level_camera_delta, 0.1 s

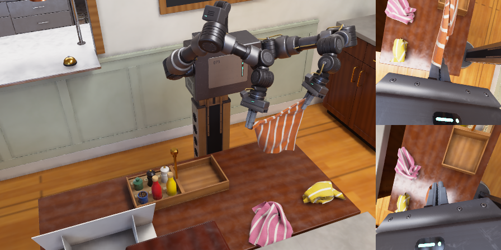R 219 968 1366, -27 90 -34, -76 2 65, 3. L 467 936 1449, -45 88 -15, -33 -1 95, 2. Base. Camera 1272, -3 57 82, 100 4 0

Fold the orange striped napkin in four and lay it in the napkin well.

R501503500496492506501 L500500500500500500501 B500500500
